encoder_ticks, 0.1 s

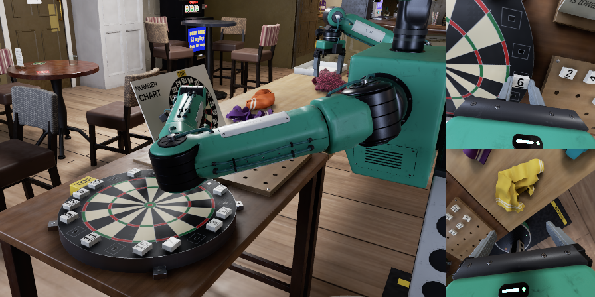R joints 104 91 -78 122 -76 112 -118, 393 -480 255, -1 0 -100, -48 -88 0, 110. L joints 73 42 -75 107 78 -96 62, 569 187 56, 0 0 -100, 0 -100 0, 33. Torso joints 575. Base. Camera -64 1085 545, 47 -80 -37, -86 -52 2
3226,3083,1165,3431,1182,3317,704,110,2880,2530,1189,3264,2939,957,2758,33,575,0,0,2048

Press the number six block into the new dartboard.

3226,3083,1165,3431,1182,3317,704,110,2874,2531,1186,3264,2934,962,2752,0,575,0,0,2048
